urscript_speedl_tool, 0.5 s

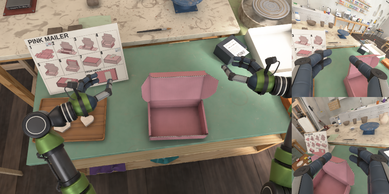R 280 609 416, -59 30 75, 81 20 55, 40, tips 0 -29 145, 12 28 147, -12 28 147. L -168 611 361, 39 30 87, 92 -20 -35, 40, tips 0 29 145, 12 -28 147, -12 -28 147. Base. Camera 1828, -3 90 44, 100 3 0

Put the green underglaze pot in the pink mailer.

speedl(in_tool([0.000, 0.000, -0.005, 0.00, 0.00, 0.00]), a=5) # right
rq_move(174) # right
set_thumb([0.000, 0.000, 0.000]) # right
set_index([0.000, 0.000, 0.000]) # right
set_middle([0.000, 0.000, 0.000]) # right
speedl(in_tool([0.001, 0.004, -0.003, 0.00, 0.00, 0.00]), a=5) # left
rq_move(175) # left
set_thumb([0.000, 0.000, 0.000]) # left
set_index([0.000, 0.000, 0.000]) # left
set_middle([0.000, 0.000, 0.000]) # left
set_base([0.045, 0.075, 0.001])
